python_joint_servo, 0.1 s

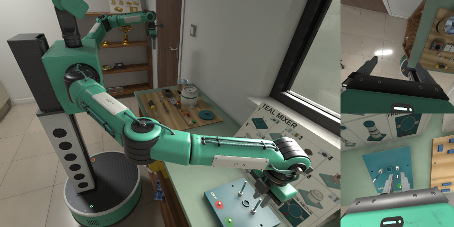R joints 88 69 -90 47 91 -88 -22, 573 -773 114, 0 0 -100, 0 -100 0, 20. L joints 133 65 -119 94 108 -99 27, 553 457 313, 0 0 -100, 0 -100 0, 110. Torso joints 602. Base. Camera 183 -943 647, 30 77 -57, 94 -35 3
right.servo_j([1.538, 1.201, -1.575, 0.815, 1.592, -1.531, -0.389])
right.gripper.move(0.020)
left.servo_j([2.314, 1.129, -2.081, 1.649, 1.881, -1.721, 0.464])
left.gripper.move(0.110)
torso.move(0.602)
base.move(0.000, 0.000, 0.000)

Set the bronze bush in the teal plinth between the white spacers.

right.servo_j([1.601, 1.224, -1.550, 0.888, 1.554, -1.611, -0.357])
